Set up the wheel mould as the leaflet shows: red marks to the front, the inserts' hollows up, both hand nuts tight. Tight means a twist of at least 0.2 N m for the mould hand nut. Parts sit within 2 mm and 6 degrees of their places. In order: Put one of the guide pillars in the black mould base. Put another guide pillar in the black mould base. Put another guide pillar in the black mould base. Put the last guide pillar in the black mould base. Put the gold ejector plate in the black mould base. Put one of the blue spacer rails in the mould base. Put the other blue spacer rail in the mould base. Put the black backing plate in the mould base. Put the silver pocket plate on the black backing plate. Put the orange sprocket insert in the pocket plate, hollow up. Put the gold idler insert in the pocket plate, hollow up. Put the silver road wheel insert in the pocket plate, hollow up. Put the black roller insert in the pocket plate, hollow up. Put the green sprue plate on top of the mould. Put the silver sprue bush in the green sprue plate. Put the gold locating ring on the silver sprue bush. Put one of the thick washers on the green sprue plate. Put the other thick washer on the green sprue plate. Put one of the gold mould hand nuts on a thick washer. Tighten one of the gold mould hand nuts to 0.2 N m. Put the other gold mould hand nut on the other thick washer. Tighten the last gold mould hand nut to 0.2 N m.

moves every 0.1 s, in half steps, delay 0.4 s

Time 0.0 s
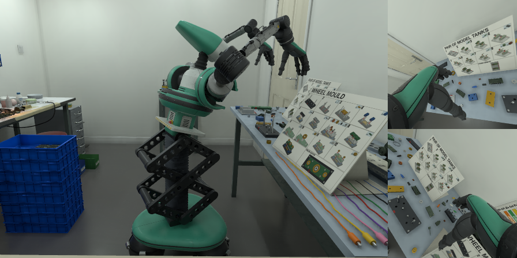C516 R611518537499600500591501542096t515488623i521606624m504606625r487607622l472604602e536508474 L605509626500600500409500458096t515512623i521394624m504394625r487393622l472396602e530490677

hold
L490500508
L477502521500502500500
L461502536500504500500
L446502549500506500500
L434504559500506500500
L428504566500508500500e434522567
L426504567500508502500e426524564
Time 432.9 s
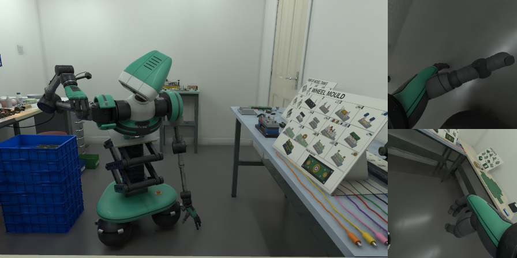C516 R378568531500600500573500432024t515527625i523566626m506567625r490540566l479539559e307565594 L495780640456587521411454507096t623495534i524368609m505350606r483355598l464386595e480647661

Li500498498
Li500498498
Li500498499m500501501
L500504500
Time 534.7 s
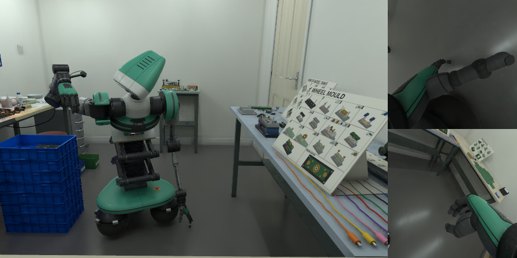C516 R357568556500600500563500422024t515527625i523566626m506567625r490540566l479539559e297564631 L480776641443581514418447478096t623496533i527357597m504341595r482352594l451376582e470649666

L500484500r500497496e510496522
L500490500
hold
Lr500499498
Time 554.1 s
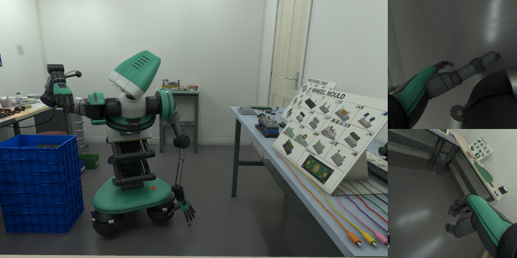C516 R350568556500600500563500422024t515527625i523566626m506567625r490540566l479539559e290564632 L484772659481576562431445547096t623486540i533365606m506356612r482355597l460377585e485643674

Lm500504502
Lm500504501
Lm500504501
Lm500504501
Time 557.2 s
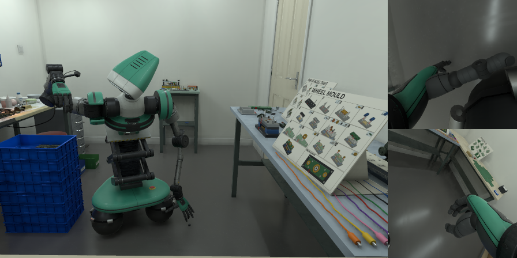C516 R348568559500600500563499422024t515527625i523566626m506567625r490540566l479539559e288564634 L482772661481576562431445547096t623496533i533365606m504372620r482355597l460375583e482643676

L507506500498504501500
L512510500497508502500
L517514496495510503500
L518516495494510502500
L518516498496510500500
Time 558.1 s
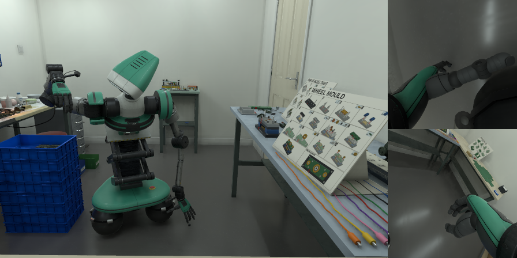C516 R348568558500600500563500422024t515527625i523566626m506567625r490540566l479539559e288564634 L486776661485578560436445555096t623496533i532365606m504372620r482355597l460375583e481645672

hold
hold
hold
hold
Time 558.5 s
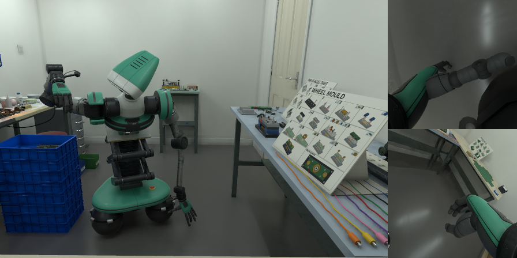C516 R348568558500600500563500422024t515527625i523566626m506567625r490540566l479539559e288564634 L488778661486579560439446558096t623496533i532365606m504372620r482355597l460375583e481645671

hold
L499502503
L499506503
L498508501
L500510500
L500512500
L500512500
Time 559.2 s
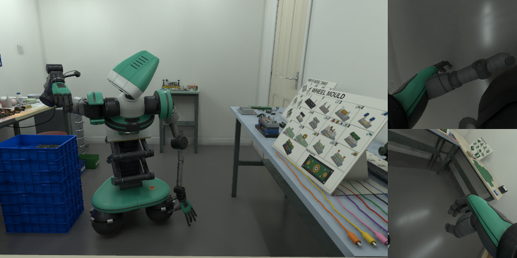C516 R348568558500600500563500422024t515527625i523566626m506567625r490540566l479539559e288564634 L487778661486579559439446558096t623496533i532365606m504372620r482355597l460375583e480645670

L500510500
L500510500
L500508500
L500504500
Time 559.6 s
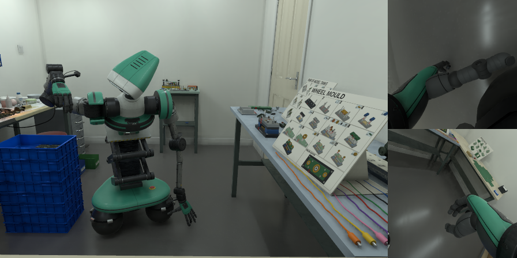C516 R348568558500600500563500422024t515527625i523566626m506567625r490540566l479539559e288564634 L487781661486579559439446558096t623496533i532365606m504372620r482355597l460375583e477647666

hold
hold
hold
hold
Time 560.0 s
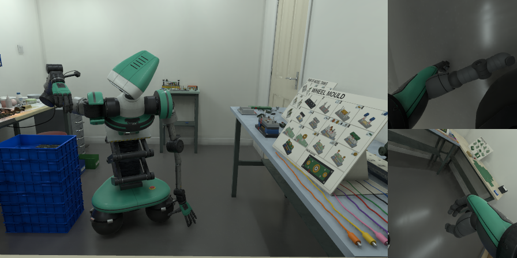C516 R348568558500600500563500422024t515527625i523566626m506567625r490540566l479539559e288564634 L488783661486579559439446558096t623496533i532365606m504372620r482355597l460375583e474648661

L500500500
hold
hold
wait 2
L499500498
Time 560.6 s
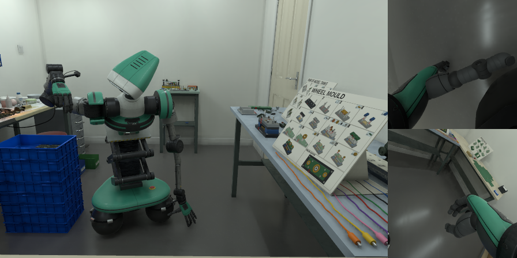C516 R348568558500600500563500422024t515527625i523566626m506567625r490540566l479539559e288564634 L487783661486579559439446558096t623496533i532365606m504372620r482355597l460375583e473648660

L499502498
hold
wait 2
Li491505505
hold
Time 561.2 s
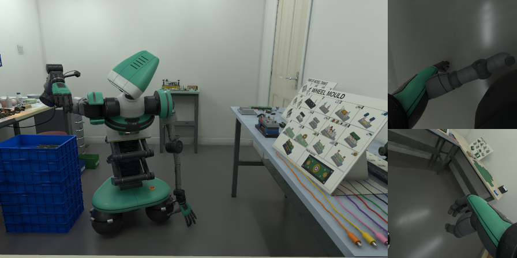C516 R348568558500600500563500422024t515527625i523566626m506567625r490540566l479539559e288564634 L487783661486579559439446558096t623496533i532365606m504372620r482355597l460375583e472648659

Li493506505
Li493507505m502499499
Li491507505m504497499
Li490504503m506496498
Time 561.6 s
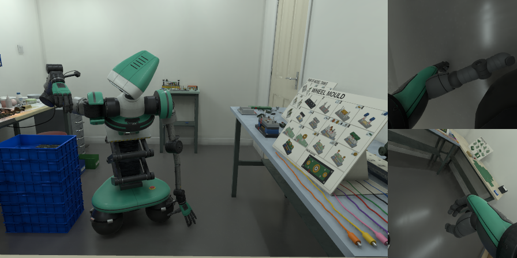C516 R348568558500600500563500422024t515527625i523566626m506567625r490540566l479539559e288564634 L487783661486579559439446558096t623496533i527368609m503372620r482355597l460375583e472648659

Lm509495498
Lm511496498
Lm511497498
Lm511500499
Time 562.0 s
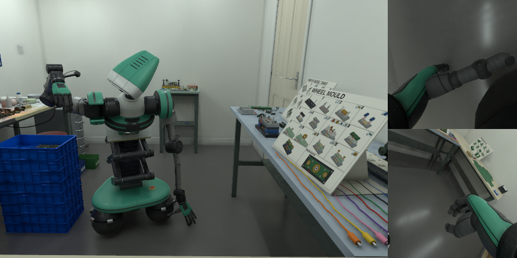C516 R348568558500600500563500422024t515527625i523566626m506567625r490540566l479539559e288564634 L487783661486579559439446558096t623496533i525372612m501372620r482355597l460375583e472648659

Lm511505501
Lm510509503
Lm510512505
Lm510514506
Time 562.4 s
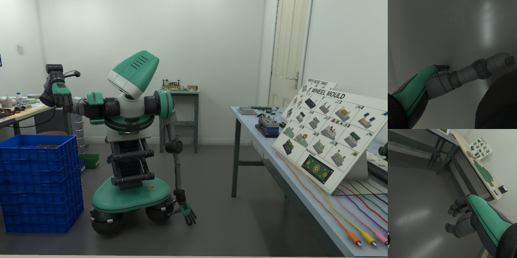C516 R348568558500600500563500422024t515527625i523566626m506567625r490540566l479539559e288564634 L487783661486579559439446558096t623496533i525375615m502366617r482355597l460375583e472648659

Lm510510506
Lm510505504
Lm510498500
Lm510487494
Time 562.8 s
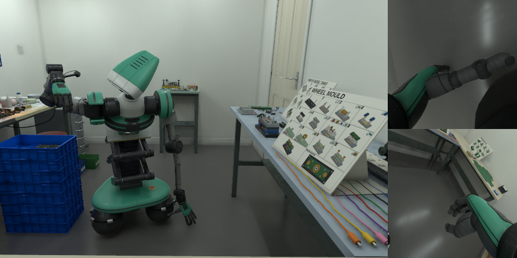C516 R348568558500600500563500422024t515527625i523566626m506567625r490540566l479539559e288564634 L487783661486579559439446558096t623496533i525376615m502376621r482355597l460375583e472648659

Lm508485493
Lm501487493
Lm496488493
Lm491489493
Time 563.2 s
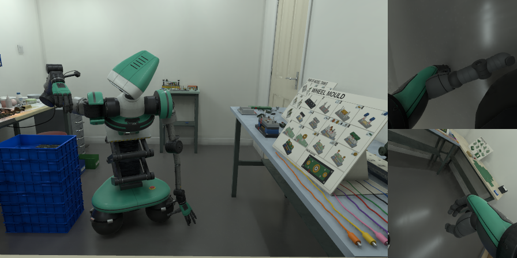C516 R348568558500600500563500422024t515527625i523566626m506567625r490540566l479539559e288564634 L487783661486579559439446558096t623496533i520373613m509380625r482355597l460375583e472648659

Lm489490493
L502496499m494498498
L502490499m502504502
L504478500m506506504
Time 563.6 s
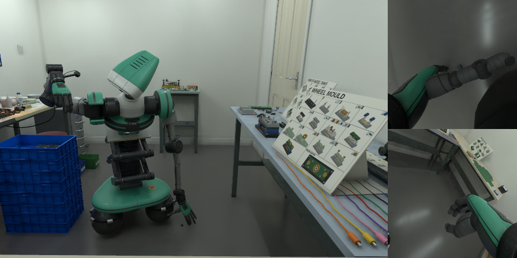C516 R348568558500600500563500422024t515527625i523566626m506567625r490540566l479539559e288564634 L487783661486579559439446558096t623496533i517375614m504368618r482355597l460375583e472648659

L506468498m505505504
L506464498
L505462497
L503466498
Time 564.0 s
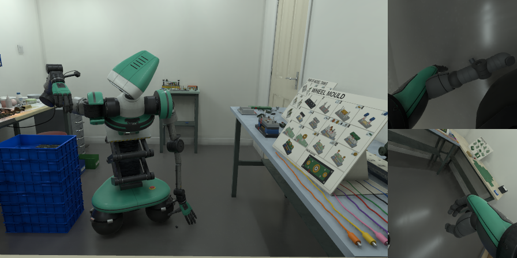C516 R348568558500600500563500422024t515527625i523566626m506567625r490540566l479539559e288564634 L488781660486579559439446558096t623496533i516375614m502369618r482355597l460375583e477647666

L503476498
L502486499
hold
hold
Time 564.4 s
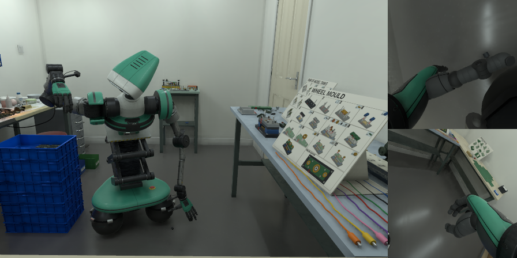C516 R348568558500600500563500422024t515527625i523566626m506567625r490540566l479539559e288564634 L489773660486579559439446558096t623496533i516375614m504371620r482355597l460375583e485642676

hold
Lt500497503i502498499m501497499r498501502l498501500
Lt492466532i516490492m502485492r496507508l492506505
Lt468435550r496506506l494510509
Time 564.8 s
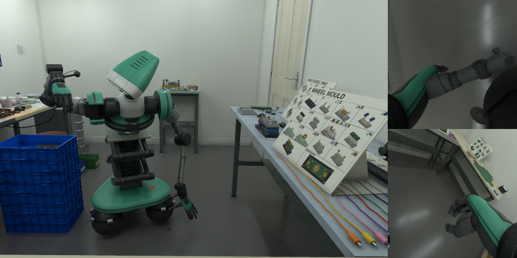C516 R348568558500600500563500422024t515527625i523566626m506567625r490540566l479539559e288564634 L489771660486579559439446558096t623496533i516375614m504371620r482355597l460375583e486641678

Lt446423545i512493493r497503503l496506506
Lr500504503l500505505
Li502493493m500501500r500501500l500501501
Lt488491500i501495495m500504502r500503503l500502502
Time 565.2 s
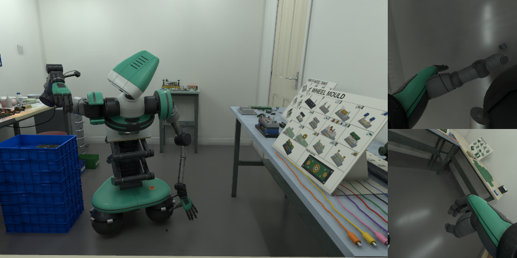C516 R348568558500600500563500422024t515527625i523566626m506567625r490540566l479539559e288564634 L489771660486579559439446558088t617467563i529370610m505358614r479360603l453380587e486641678

Lt494496499i500498498m500507505r501507506l501504503
Lt495497499i500501500m500510507r501509508
Lt495496498i500500499m500510507r501507505l501504503
Lt503502501i500497496m500493495r500496497l499498498
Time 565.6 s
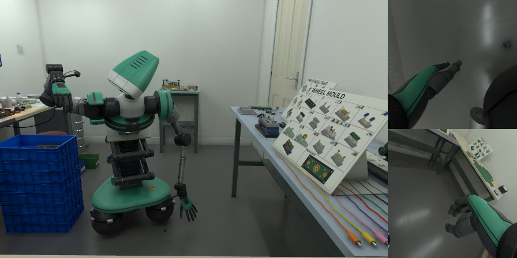C516 R348568558500600500563500422024t515527625i523566626m506567625r490540566l479539559e288564634 L489771660486579559439446558036t569413587i533366607m505358613r478362605l453385592e486641678

Lt508506500i501494494r504491492l508496498
Lt509504494r503488490l506489491
Lt507503492r502490490l505491492
Lt521514494
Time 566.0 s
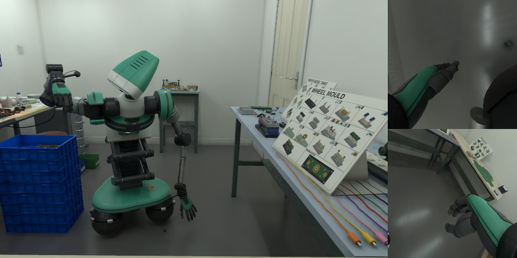C516 R348568558500600500563500422024t515527625i523566626m506567625r490540566l479539559e288564634 L489771660486579559439446558026t565409585i532370610m505366619r479370611l454389595e486641678

Lt529526495r500497496
Lt527527494
Lt523528486
Lt518523482
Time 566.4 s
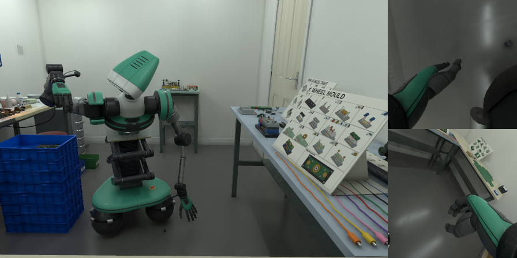C516 R348568558500600500563500422024t515527625i523566626m506567625r490540566l479539559e288564634 L489771660486579559439446558039t578416579i533367608m505356612r482356599l460378586e486641678

Lt514524483
Lt511523481
Lt508523481
Lt505524481
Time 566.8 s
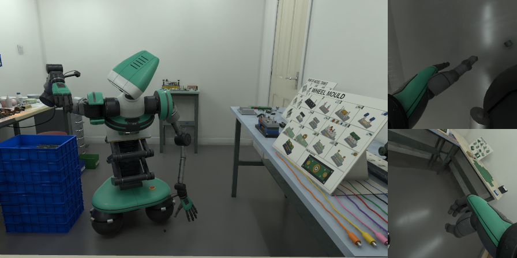C516 R348568558500600500563500422024t515527625i523566626m506567625r490540566l479539559e288564634 L489771660486579559439446558073t611450567i533367608m505356612r482355597l460378585e486641678

Lt502525484
Lt500519489m499503502
Lm499508505
hold
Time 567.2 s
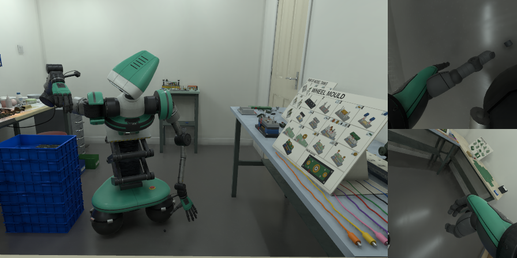C516 R348568558500600500563500422024t515527625i523566626m506567625r490540566l479539559e288564634 L489771660486579559439446558096t623478544i533367608m505356612r482355597l460378585e486641678

Lm499507504
Lm499507503
Lm500506503
Lm500506502
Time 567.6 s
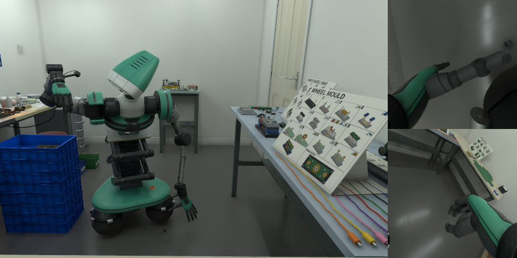C516 R348568558500600500563500422024t515527625i523566626m506567625r490540566l479539559e288564634 L489771660486579559439446558096t623493535i533367608m505363616r482355597l460378585e486641678

hold
hold
hold
E505500
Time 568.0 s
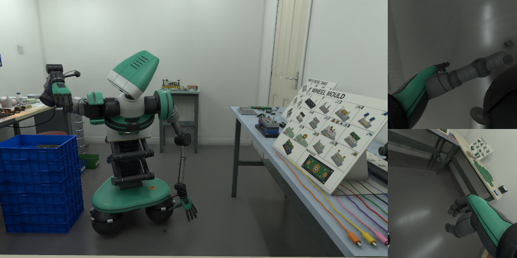C516 R348568558500600500563500422024t515527625i523566626m506567625r490540566l479539559e288564634 L489771660486579559439446558096t623494535i533367608m504372620r482355597l460378585e486641678

E519499
E541496
E567494
E592491
E616489
E637487
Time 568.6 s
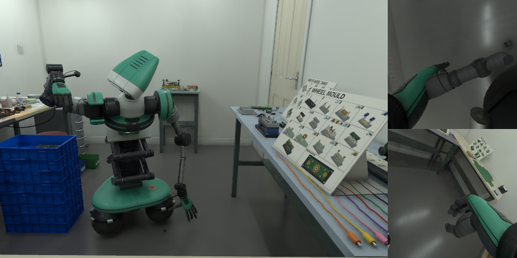C516 R348568558500600500563500422024t515527625i523566626m506567625r490540566l479539559e288564634 L489771660486579559439446558096t623494534i533367608m504373620r482355597l460378585e486641678

E654485
E667484
E675483
E679483
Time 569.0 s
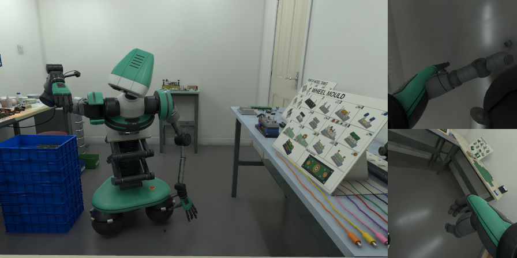C516 R348568558500600500563500422024t515527625i523566626m506567625r490540566l479539559e288564634 L489771660486579559439446558096t623494534i533367607m504373620r482355597l460378585e486641678

E677483
E671483
E660484
E644486
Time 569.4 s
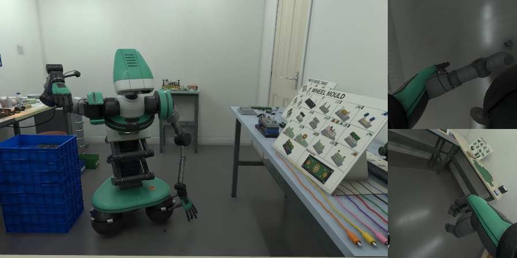C516 R348568558500600500563500422024t515527625i523566626m506567625r490540566l479539559e288564634 L489771660486579559439446558096t623494534i533367607m504373620r482355597l460378585e486641678

E625488
E602491
E576493
E548496
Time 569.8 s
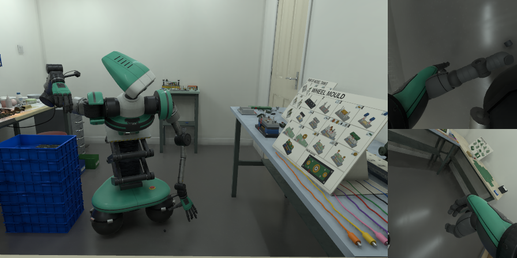C516 R348568558500600500563500422024t515527625i523566626m506567625r490540566l479539559e288564634 L489771660486579559439446558096t623495534i533367607m504373620r482355597l460378585e486641678

hold
hold
hold
hold
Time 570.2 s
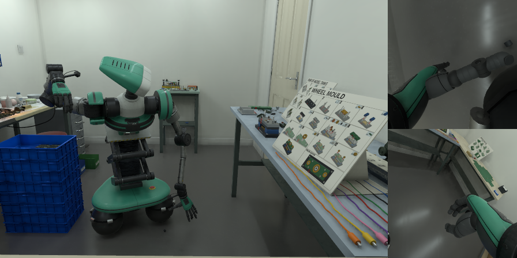C516 R348568558500600500563500422024t515527625i523566626m506567625r490540566l479539559e288564634 L489771660486579559439446558096t623495534i533367607m504373620r482355597l460378585e486641678

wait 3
B499500497
B495501489
B490503479
B485504468
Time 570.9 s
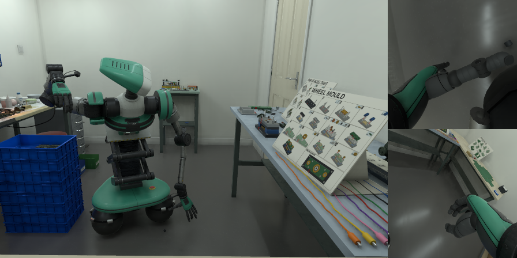C516 R348568558500600500563500422024t515527625i523566626m506567625r490540566l479539559e288564634 L489771660486579559439446558096t623495534i533366607m504373620r482355597l460378585e486641678

B480505458
B476507448
B473509440
B470509433
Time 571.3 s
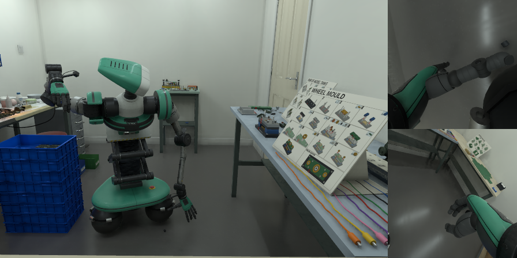C516 R341568565500600500558500418024t515527625i523566626m506567625r490540566l479539559e285564644 L488771658490579560442446561096t623495534i533366607m504373620r482355597l460378585e486641676

B467510428
B465511424
B464512421
B463512420
